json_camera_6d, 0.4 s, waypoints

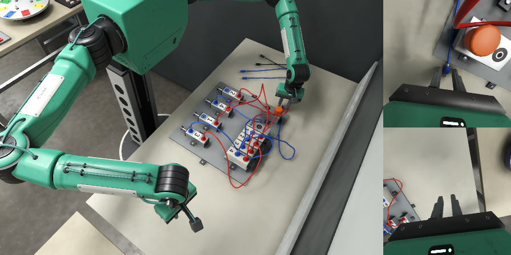R -38 244 734, 2 57 82, -69 60 -39, 20. L 437 -103 1202, 0 56 83, -94 -28 19, 26. Base. Camera 956, -1 -57 -82
{"right": {"position": [-0.038, 0.244, 0.734], "rotation": [0.719, 0.562, -0.409, -0.695, 0.601, -0.395], "gripper": 0.020}, "left": {"position": [0.437, -0.103, 1.202], "rotation": [-0.338, 0.778, -0.531, -0.941, -0.279, 0.190], "gripper": 0.026}, "base": [0.000, 0.000, 0.000]}

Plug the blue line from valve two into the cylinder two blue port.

{"right": {"position": [-0.039, 0.244, 0.734], "rotation": [0.719, 0.562, -0.409, -0.695, 0.601, -0.395], "gripper": 0.020}, "left": {"position": [0.437, -0.095, 1.214], "rotation": [-0.338, 0.777, -0.531, -0.941, -0.278, 0.192], "gripper": 0.026}, "base": [0.000, 0.000, 0.000]}
